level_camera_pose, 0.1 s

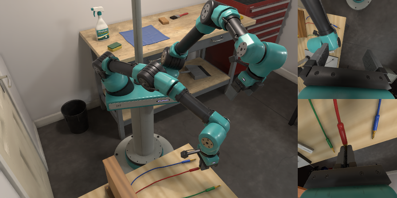R 226 898 617, -3 100 0, -30 0 95, 5. L 344 589 739, -30 95 14, 84 19 50, 94. Camera 980, -1 64 77, 100 2 0
R556724404497600500470500595005 L586647435470595514584519550094

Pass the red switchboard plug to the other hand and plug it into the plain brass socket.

R546718404493600498455499590000 L582650433465592515581522555094
